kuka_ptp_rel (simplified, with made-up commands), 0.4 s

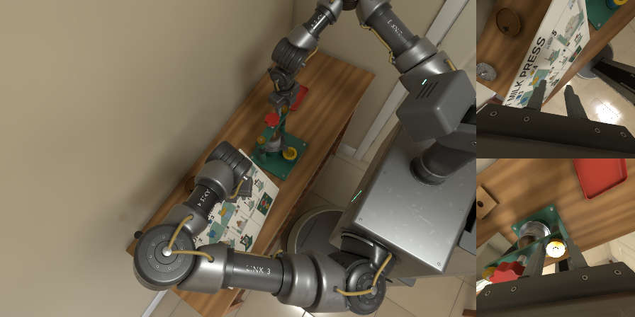R joints 112 23 -122 113 -62 11 11, 485 -186 1059, 0 0 -100, -25 -97 0, 40. L joints 119 30 -111 128 -70 16 -57, 425 200 1131, 0 0 -100, -89 -45 0, 35. Torso joints 840. Base. Camera 191 359 1993, 32 -28 -91, -82 -56 -11

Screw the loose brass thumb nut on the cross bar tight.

R: PTP_REL {A1 2.48, A2 -1.61, A3 -4.16, A4 0.13, A5 4.05, A6 0.99, A7 -46.04}
L: PTP_REL {A1 0.13, A2 0.02, A3 0.05, A4 -0.02, A5 -0.04, A6 0.16, A7 -0.02}
SET_torso({t1 -1.0})
